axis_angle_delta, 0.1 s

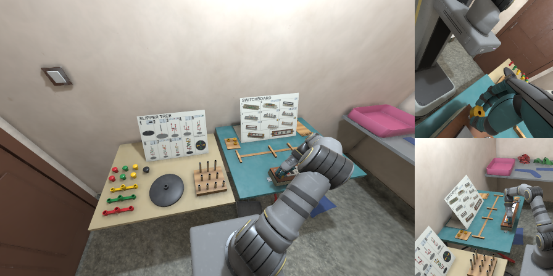R 321 -287 81, 0 0 -100, -17 99 0, 17, tips 13 25 104, 20 53 105, 6 54 106. Base. Head -10 44. Camera 20 144 694, 71 -12 -69, -17 -98 0

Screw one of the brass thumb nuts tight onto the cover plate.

position: 0.1 0.1 -0.6; rotation: 0.20 0.98 0.00 0.5; gripper: 0.2; thumb: 0.1 1.5 -0.5; index: -0.1 -0.6 -0.1; middle: 0.0 -0.8 -0.3
base: 0.0 0.0 0.0
